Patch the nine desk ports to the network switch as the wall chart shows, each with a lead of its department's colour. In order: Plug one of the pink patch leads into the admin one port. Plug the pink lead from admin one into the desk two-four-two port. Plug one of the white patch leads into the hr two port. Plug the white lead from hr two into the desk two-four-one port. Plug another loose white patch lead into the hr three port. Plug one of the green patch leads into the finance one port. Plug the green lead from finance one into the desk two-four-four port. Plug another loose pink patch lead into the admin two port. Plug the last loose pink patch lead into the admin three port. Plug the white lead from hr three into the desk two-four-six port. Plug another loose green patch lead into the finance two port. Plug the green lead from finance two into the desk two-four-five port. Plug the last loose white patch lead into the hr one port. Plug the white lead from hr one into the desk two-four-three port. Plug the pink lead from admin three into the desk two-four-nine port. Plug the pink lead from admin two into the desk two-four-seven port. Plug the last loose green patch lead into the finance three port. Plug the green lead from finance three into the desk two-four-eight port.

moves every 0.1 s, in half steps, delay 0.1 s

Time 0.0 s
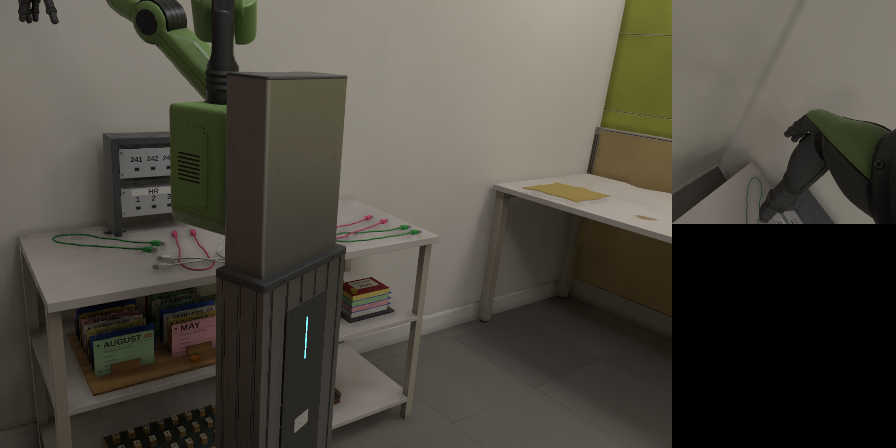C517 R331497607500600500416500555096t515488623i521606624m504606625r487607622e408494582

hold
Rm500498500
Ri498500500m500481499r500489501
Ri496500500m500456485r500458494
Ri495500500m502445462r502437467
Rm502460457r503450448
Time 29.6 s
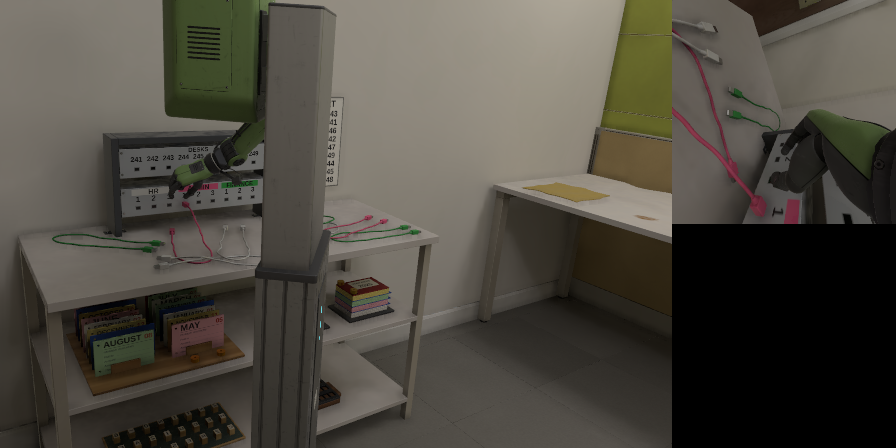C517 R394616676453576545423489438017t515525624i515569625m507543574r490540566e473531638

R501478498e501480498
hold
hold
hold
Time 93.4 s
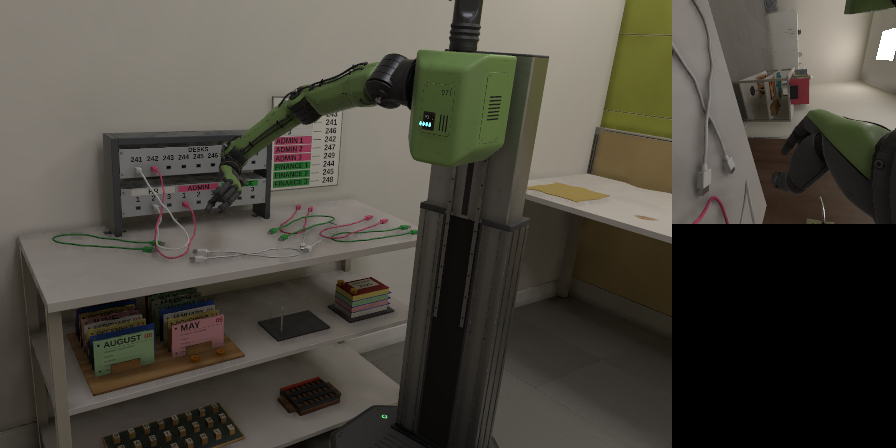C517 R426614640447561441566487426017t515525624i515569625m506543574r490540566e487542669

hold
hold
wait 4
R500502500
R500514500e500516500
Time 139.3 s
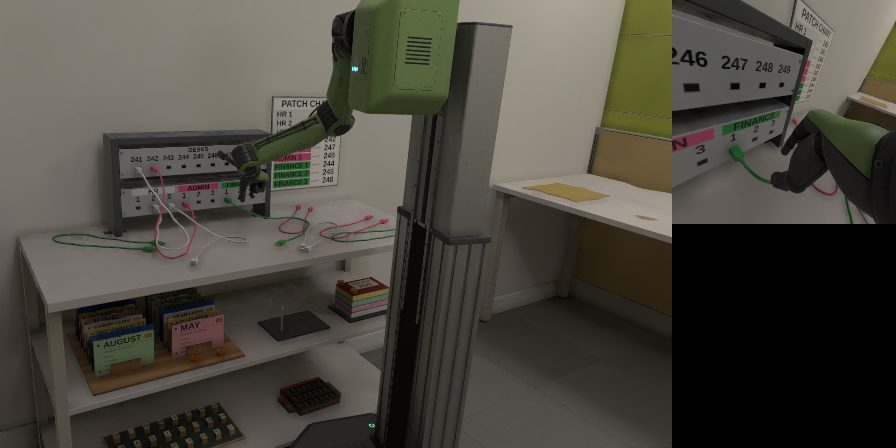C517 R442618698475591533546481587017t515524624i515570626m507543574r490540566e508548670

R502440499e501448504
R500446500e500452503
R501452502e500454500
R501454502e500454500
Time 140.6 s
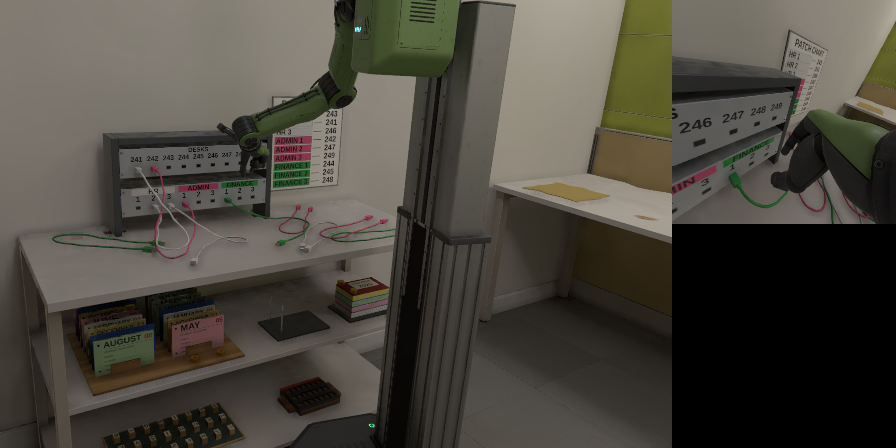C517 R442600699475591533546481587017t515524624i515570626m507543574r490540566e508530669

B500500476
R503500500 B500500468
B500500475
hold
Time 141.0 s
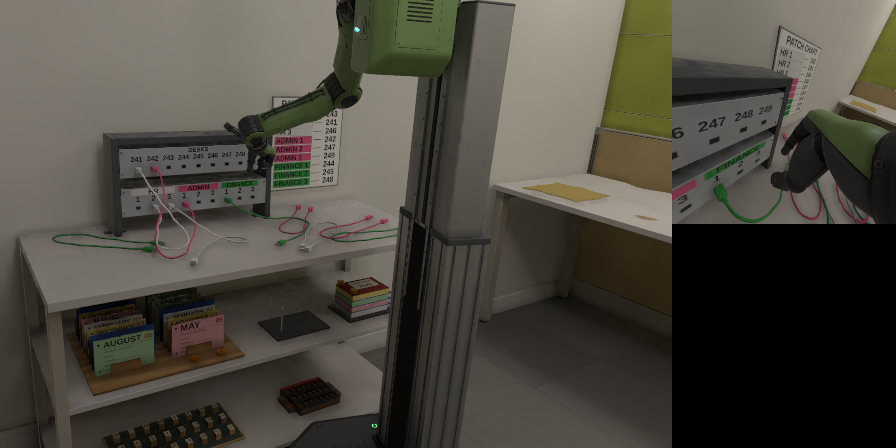C517 R449600704477591535551481584017t515524624i515570626m507543574r490540566e514530672

R497498497
hold
hold
hold
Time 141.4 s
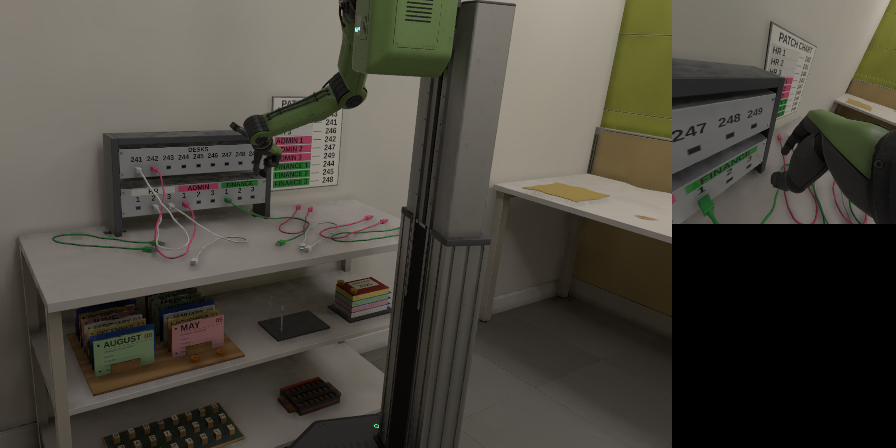C517 R452600706477591535552481583017t515524624i515570626m507543574r490540566e516530672

R501500501
hold
hold
R499514499496490498500
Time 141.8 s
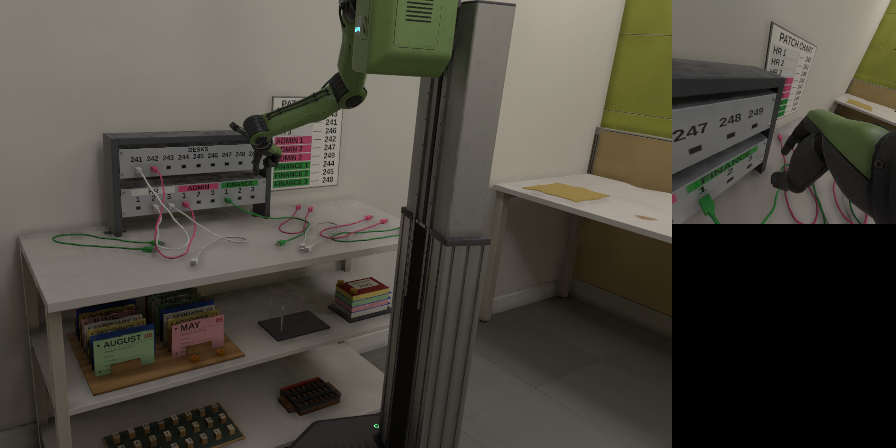C517 R452600706477591535552481583017t515524624i515570626m507543574r490540566e516530672

R497530500492480497500
R497544500488470495500
R497550497485464495500
R502556493483458496500
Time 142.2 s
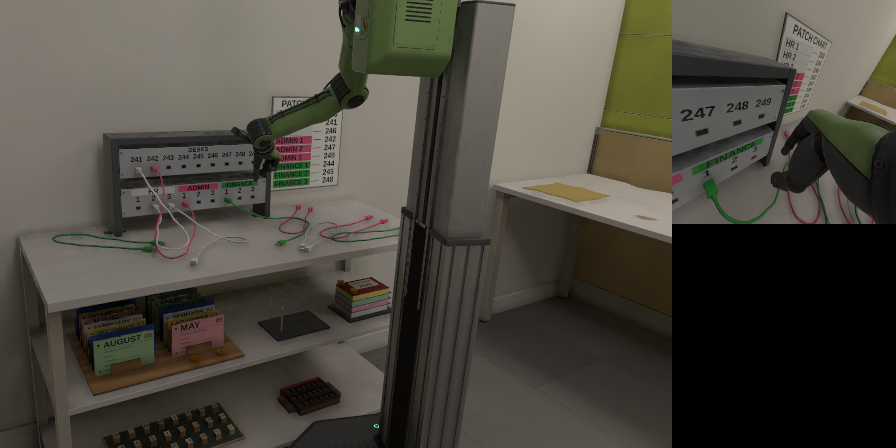C517 R451606706476593527541485590017t515524624i515570626m507543574r490540566e517530672

R506558489483454496500
R509556486483452496500
R511554482483450496500
R517550480485450498500
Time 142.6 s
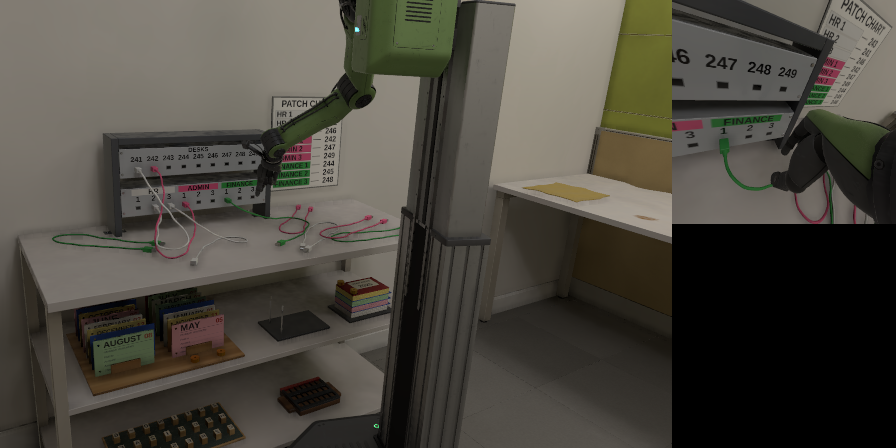C517 R452618703473596507510496599017t515524624i515570626m507543574r490540566e523530673

R523544477484450500500
R528536475486450502500
R531532472487450503500
R536526471488450505500
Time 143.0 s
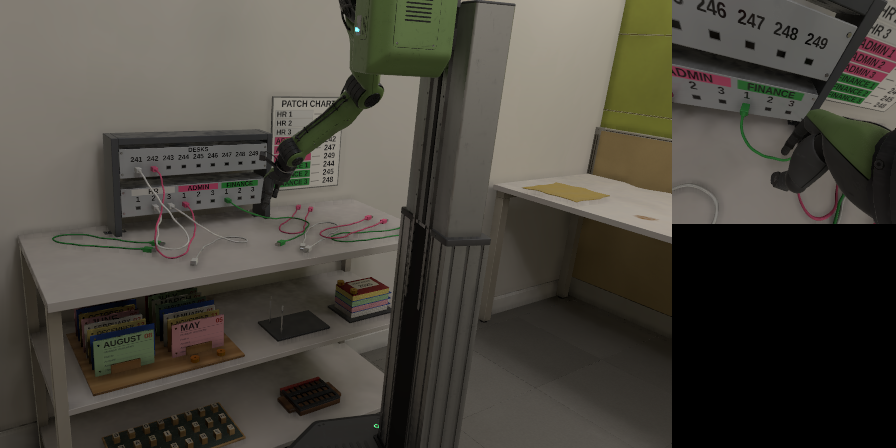C517 R457627698475596487473506596017t515524624i515570626m507543574r490540566e528529673

R542522468488450505500
R547516469488450508500
R551508468490450509500
R554500468489452512500
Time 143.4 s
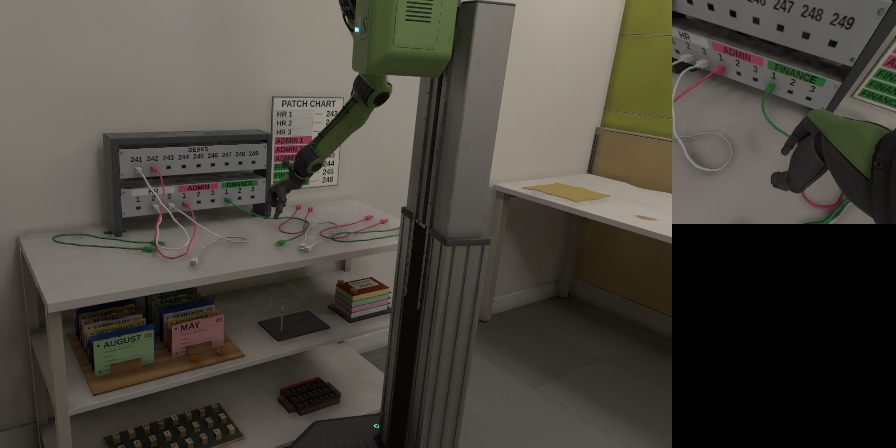C517 R465632691480593471440512579017t515524624i515570626m507543574r490540566e534528673

R554498468491456514500
R545502466494464514500
R532508464496472514500
R516516467499484511500
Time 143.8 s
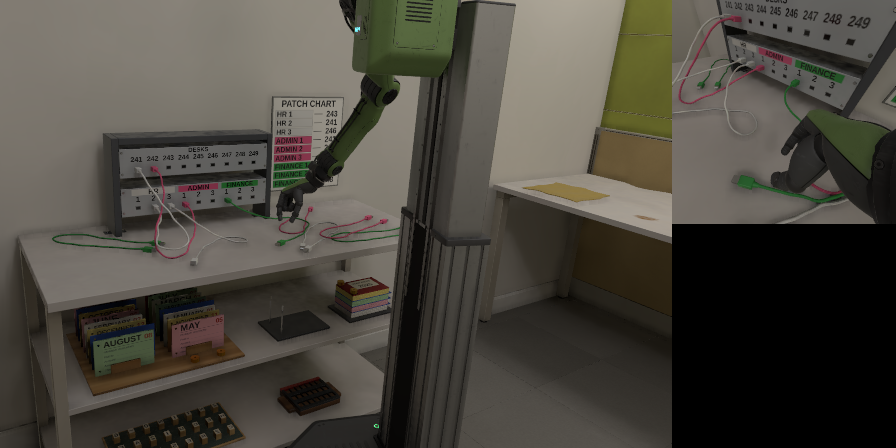C517 R476633684482590459418509556017t515524624i515570626m507543574r490540566e539527672

R503520473501494507500
R497514484
hold
hold
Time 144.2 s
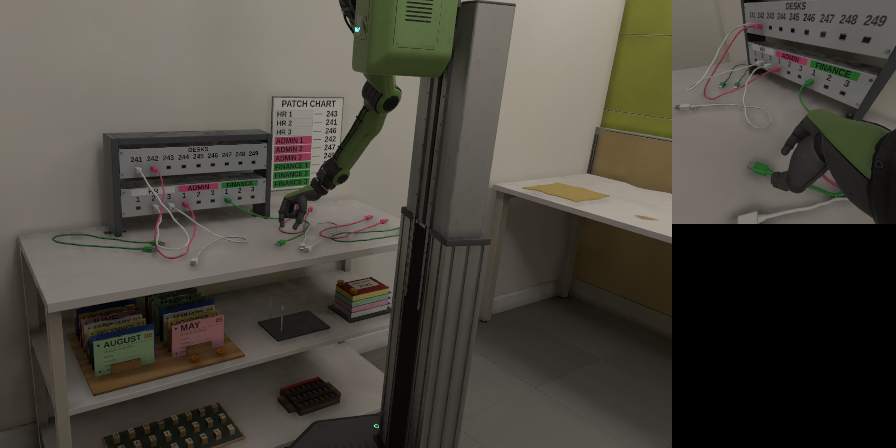C517 R478636678480589458413504549017t515524624i515570626m507543574r490540566e540532668

hold
hold
R495510491503500500500
R491522481504502502500t500501500i500499500
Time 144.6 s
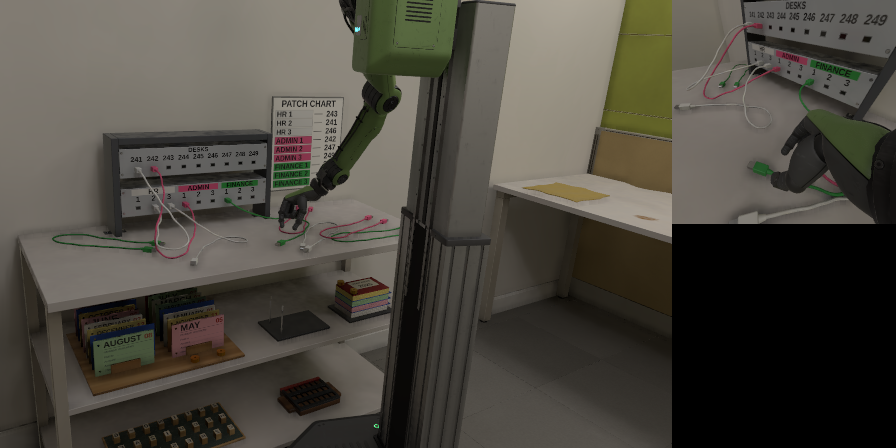C517 R478636678480589458413504550017t515524624i515570626m507543574r490540566e540532668

R489530475
R487530477503502503500i500498500
R489528478503502503500
R491524484t500501500
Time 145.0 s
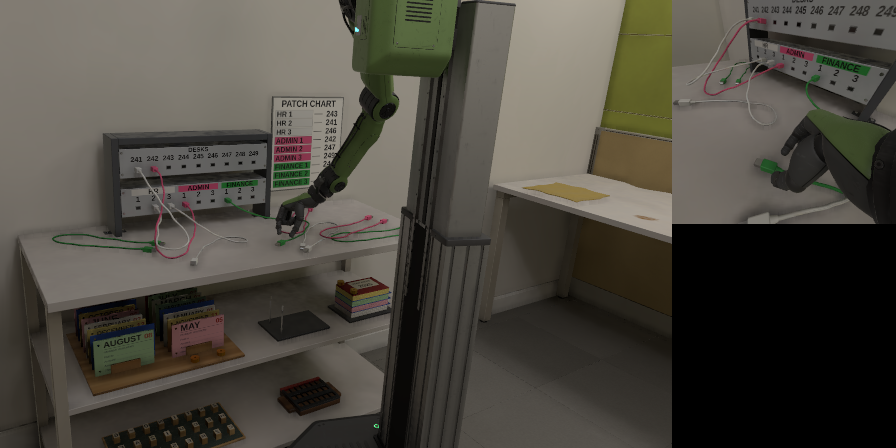C517 R476642674478589460414502551016t515525624i515569626m507543574r490540566e537537662

R494518487503500500500
R494512490
R496508493
hold
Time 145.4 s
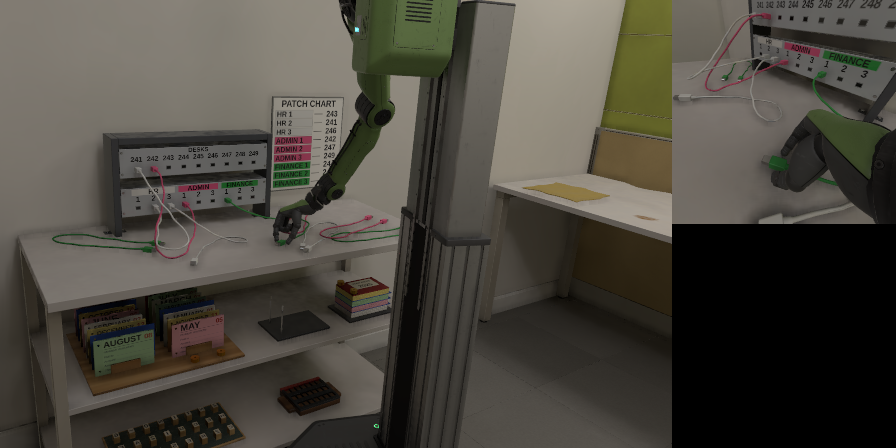C517 R474646671477590462414500551015t515526624i515568626m507543574r490540566e535541658

R501500501500500500500
hold
hold
R500502500
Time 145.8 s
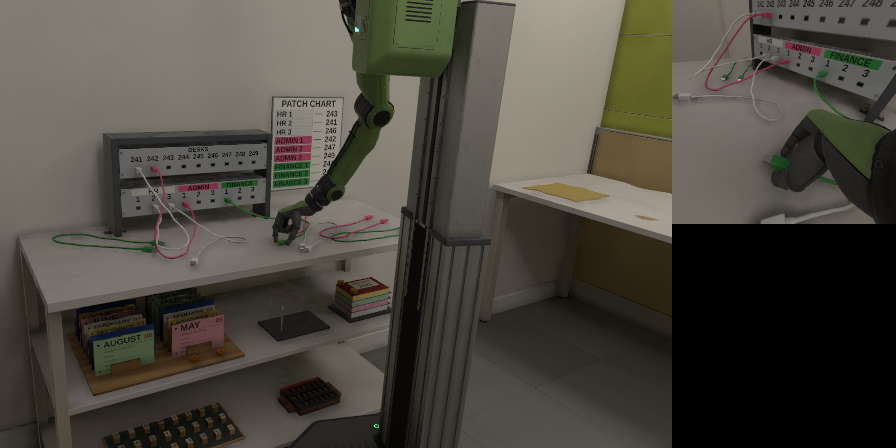C517 R474646671477590462414500551015t515526624i515568626m507543574r490540566e534541658

hold
R499502499
hold
hold
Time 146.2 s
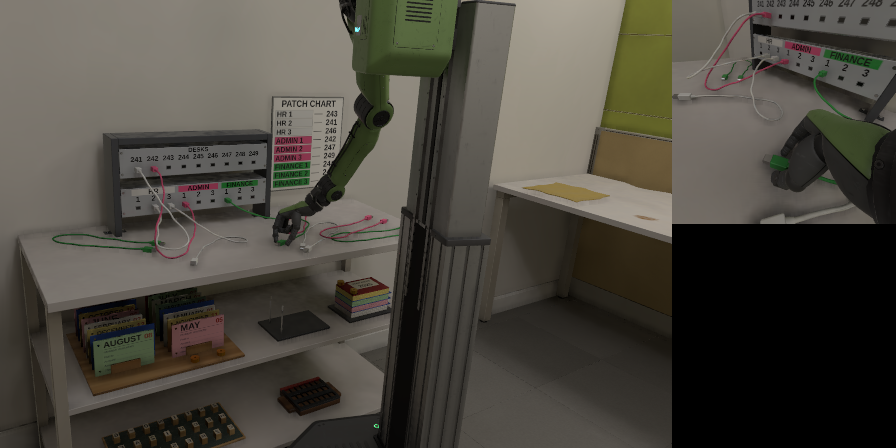C517 R474646671477590462414500551015t515526624i515568626m507543574r490540566e534541657

Rt500504500i501494500
Rt500505500i501493500
Ri500493500
Rt499505500i500493500
Rt499505500i500493500
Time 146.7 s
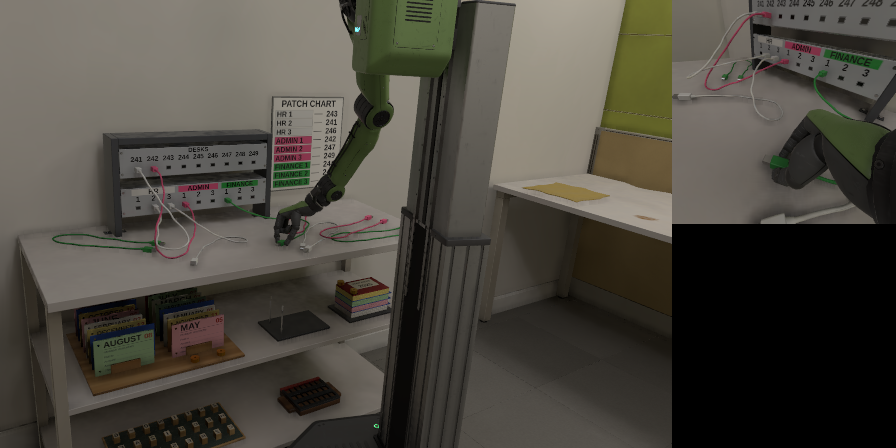C517 R474646671477590462414500551007t516530625i516561626m507543574r490540566e534541657

Rt499502500i500495499
R500502500t501513496i503485494m500500499r500500499
Rt502526489i505473487m500500497r500500497
Rt504536482i507465480
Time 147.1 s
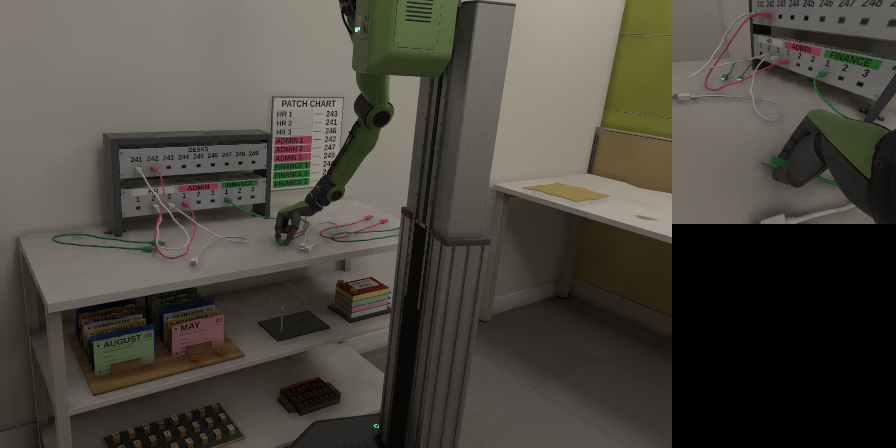C517 R474646671477590462414500551004t516531625i516557626m507544574r490540565e534541657

Rt503533485i506469483m500500497r500500497
R499498501t502524491i504476489m500500497r500500497
R500484506t501516495i502484494m500500497
R501468513497500497500m500500497r500500497
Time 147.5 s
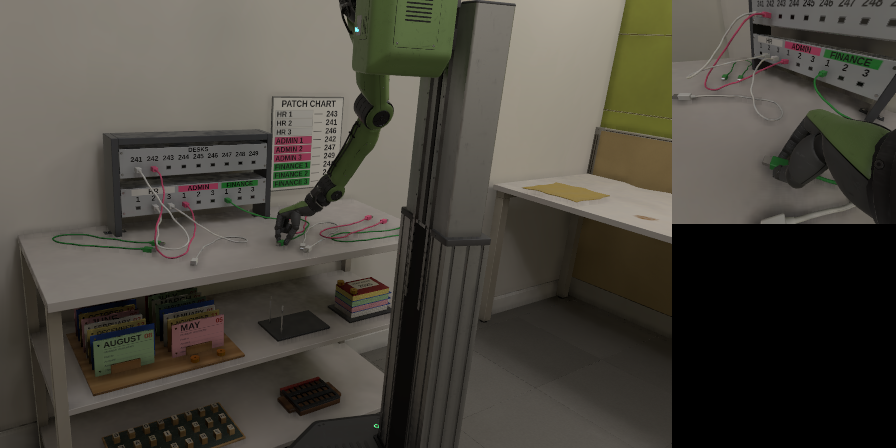C517 R474645671477590462414500551003t515532624i516557626m507544569r490540561e535540658

R502456517495504491500m500500497
R500450518495512486500m500500497r500501497
R499454525496524480500t503520492i504480491m500500497
R495460531497534479500t503524490i505477489m500500497r500501498
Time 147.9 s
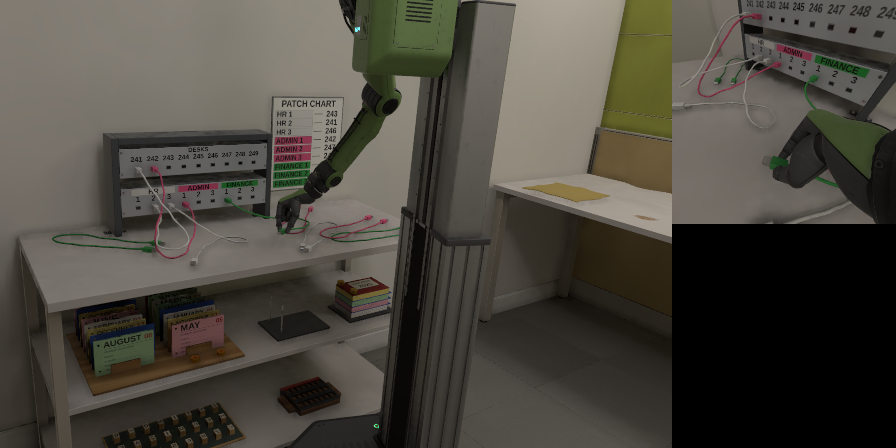C517 R474637675482590461418508556004t515532624i516557626m507544566r490541558e540533666

R495468531500536482500t503527489i504473487m500501498r500501499
R497476527502534485500t504530487i504470485m500501498r500501499
R499482520503528489500t505533485i507468483r500501499
R499486514503520492500t505532486i507469484
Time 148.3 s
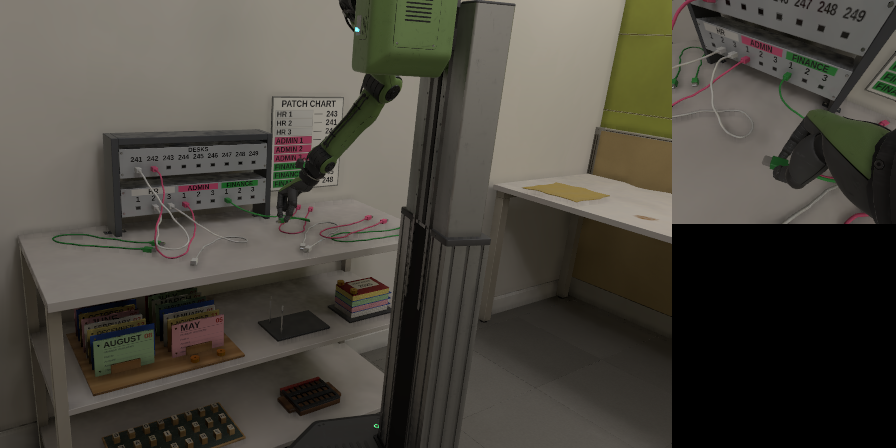C517 R473631681485592465436518575003t515533624i516557626m507545563r490542556e540524674

R500492508502510496500t504524491i505476489m500501499r500501499
R500498503501504499500t502516495i503484494
hold
hold
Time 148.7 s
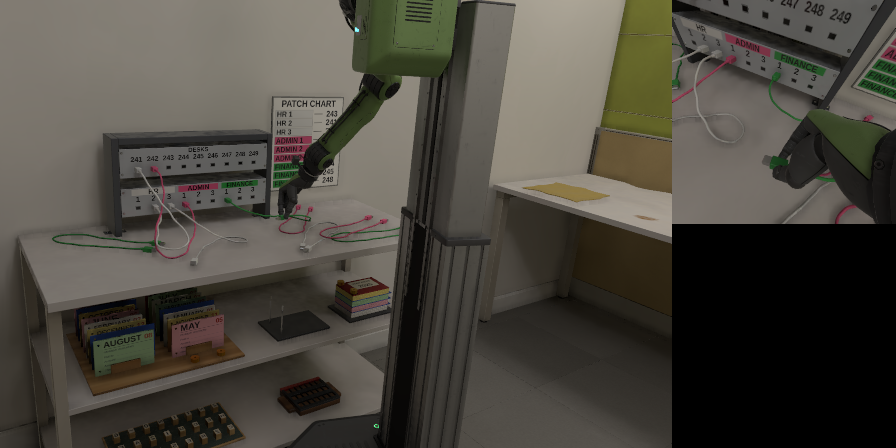C517 R473630683485593467442518579004t516532624i516557626m507546562r490543555e540522676

hold
B502500501
B511500509
B526500521
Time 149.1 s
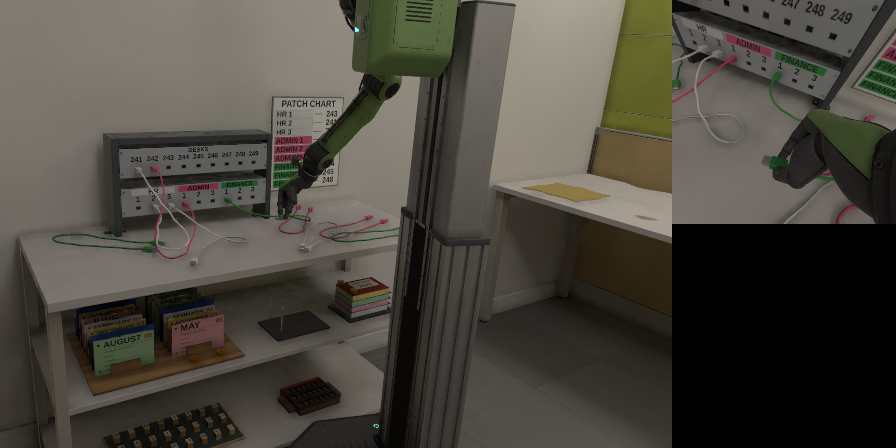C517 R473630683485593467442518579005t516532624i517557626m507546562r490543555e540523675

R495500497 B541501533
B549502539
B547502538
B537501529
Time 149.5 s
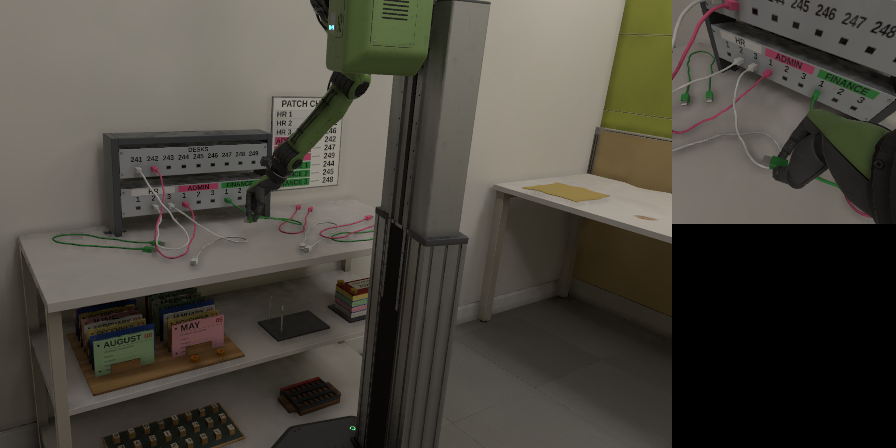C517 R445630669488593466434519573005t516532624i517558626m507546562r490543555e517523670

B521500515
B506500498
B499500482
R505500504t503517495m500499501r500500501 B498500472
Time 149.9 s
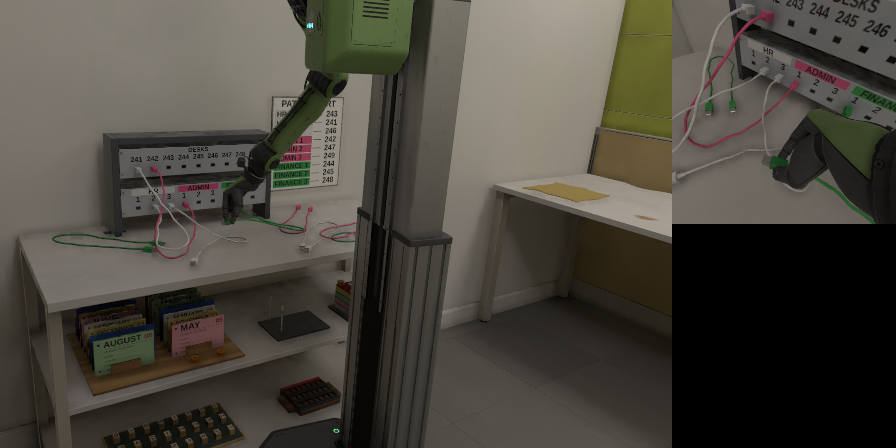C517 R436629663489593466432518571005t516532624i517558626m507546562r490543555e502522665

B500500474
hold
hold
hold
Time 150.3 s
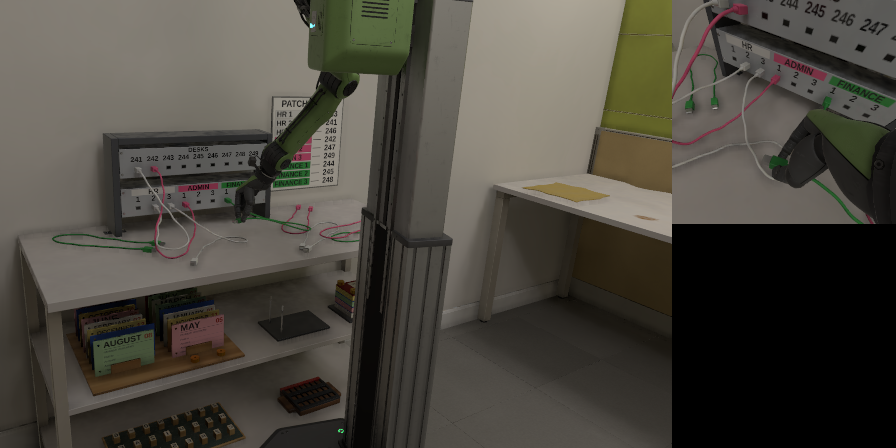C517 R442630669487593466436518575004t517532624i517558626m507545563r490543556e509523666

hold
hold
hold
hold
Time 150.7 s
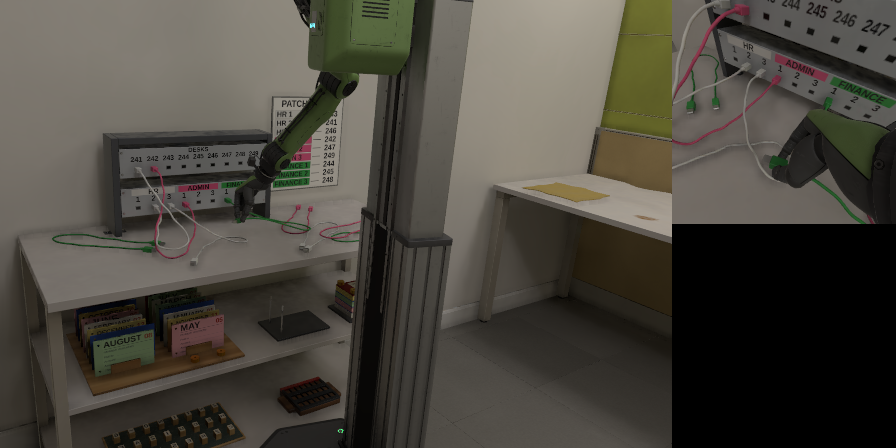C517 R442630669487593466436518575004t517532624i517558626m507545563r490543556e509523666

R485488504504508499500
R472476509508518497500
R460466513512528499500
R455462514516534498500
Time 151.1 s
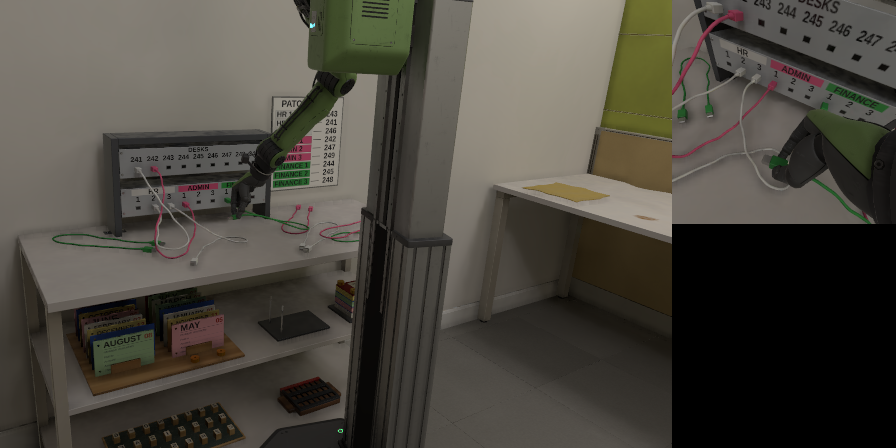C517 R438626670486595471443516581004t517532624i517558626m507545563r490543556e507522667

R453460514517542499500
R453458514518548501500t502519493i502482492
R457460513520552503500t502517494i502484494
R460464510518554504500t503520492i504481492
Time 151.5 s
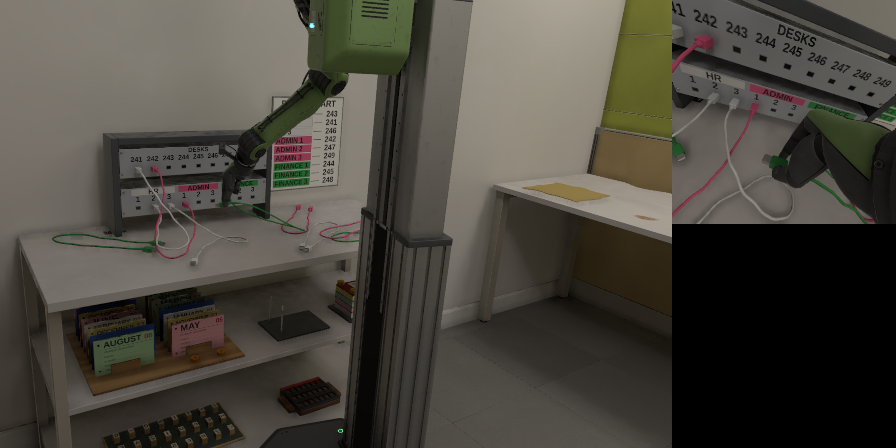C517 R428618674479597489471505596004t517532624i516558626m507545563r490543556e501522668

R464466509515554503500t503524491i505477490
R466468508514554505500t502526489i504473487
R468470507512554506500t501519493i502480491m500500499r500500499
R468470507512554506500i504480492
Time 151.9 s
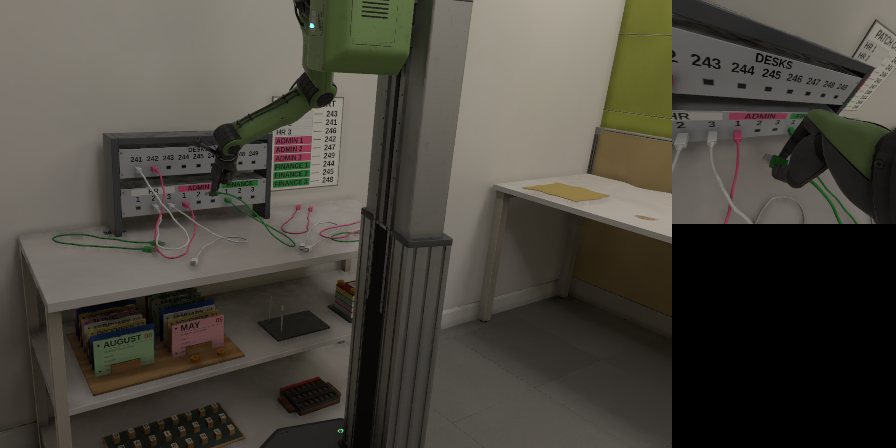C517 R420611676475596508511495599003t517533624i516558626m507545563r490543556e494530662

R469468506509556506500t501516495i503483494
R468468504509556506500
R465468504508554507500i500482493
R464466505507554510500i502483493m500500501
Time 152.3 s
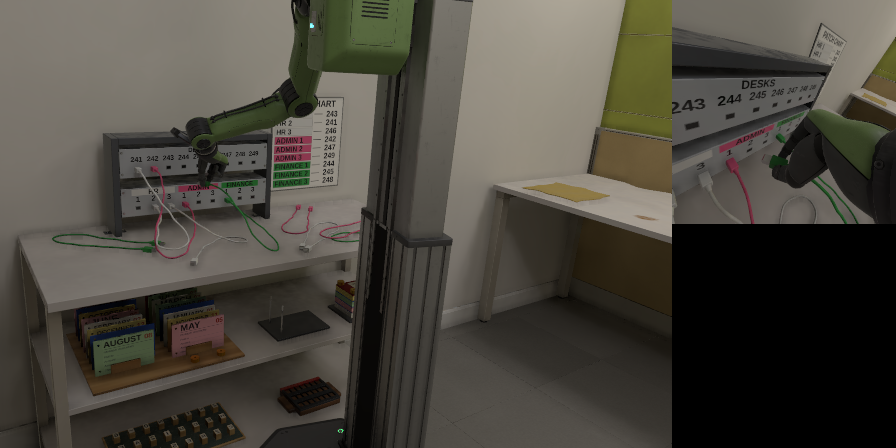C517 R413605678477594524549489586004t517533624i516558626m507545562r490543555e482536654

R462464506508552511500
R462464509507548512500
R461472515504538512500
R461482522503528510500t501518494i503482493r500500501
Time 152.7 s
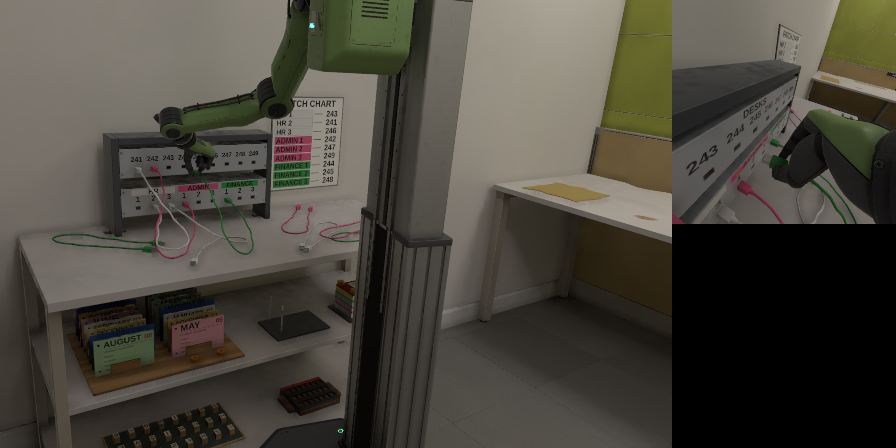C517 R405598680481591537578491562004t517532624i516558626m507545563r490543555e466537647

R471492525500518507500t501517494i503484494
R480498523498508504500
R490502513498502501500
hold
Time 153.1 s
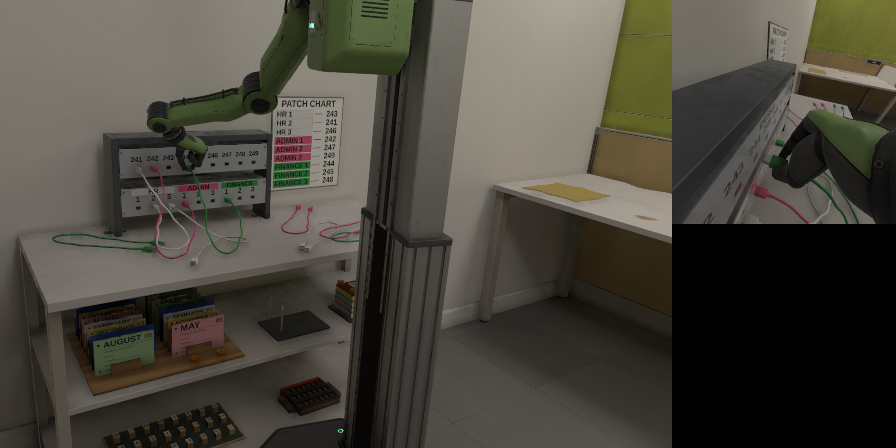C517 R399596685481590539585495553004t517533624i516558626m507545563r490543556e456534644

R500500500
hold
hold
R497500502496498495500
R496500505494494492500
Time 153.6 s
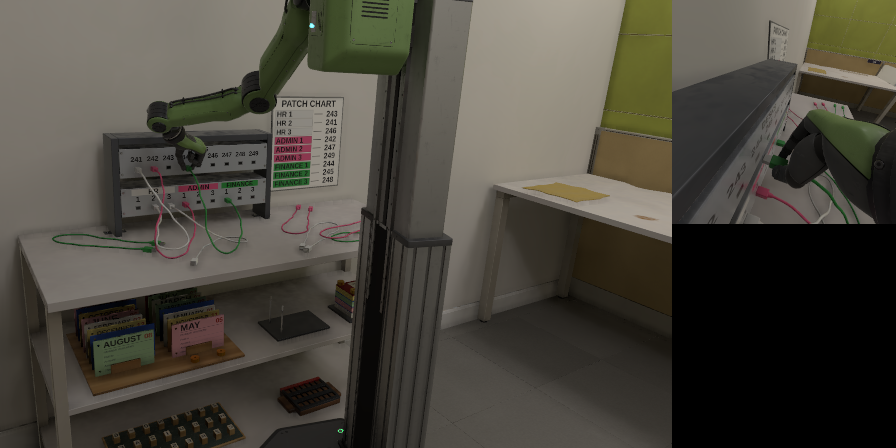C517 R399597685482591538584494554004t517533624i516558626m507545563r490543556e455534644

R495500504495496494500
R497500502498498497500
R496500505
R496500508
